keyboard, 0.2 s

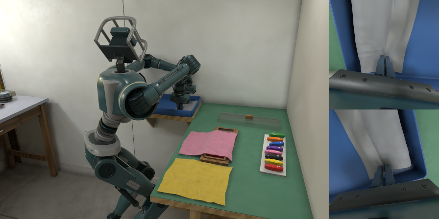R 81 637 1611, 3 99 15, 89 4 -46, 9. L 140 639 1786, 0 100 0, -90 0 43, 3. Base. Camera 658, -1 36 93, 100 3 0

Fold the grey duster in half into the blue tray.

R> a3 w1 q1 z11 L> a4 w1 z23
